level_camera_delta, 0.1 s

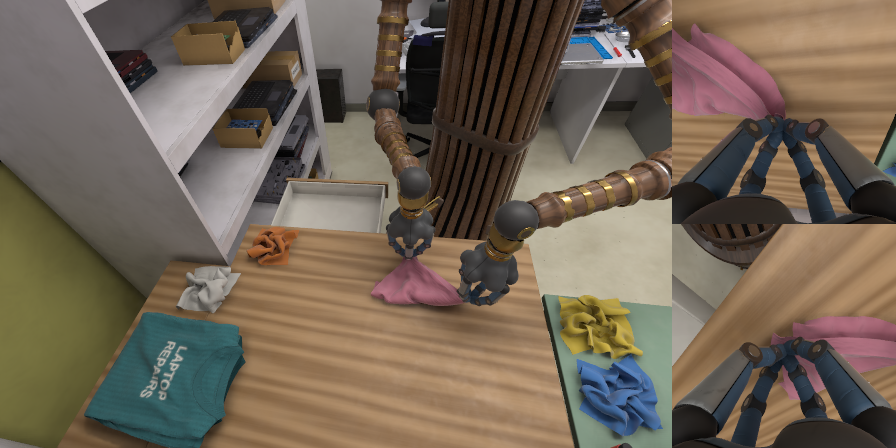R 128 856 628, 0 100 0, -17 0 -99, 0, tips 0 -7 178, 13 -1 180, 0 7 177, -12 0 180. L 267 831 454, -15 99 -5, 88 15 46, 1, tips 0 9 179, 12 0 180, 2 -11 179, -9 -2 179. Base. Camera 1699, -8 74 66, 99 11 0

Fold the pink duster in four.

R501481499500500500500t500514491i475501484m500481487r525500483 L498483501498512499499t500483490i474500483m498524485r522502485 B500500500
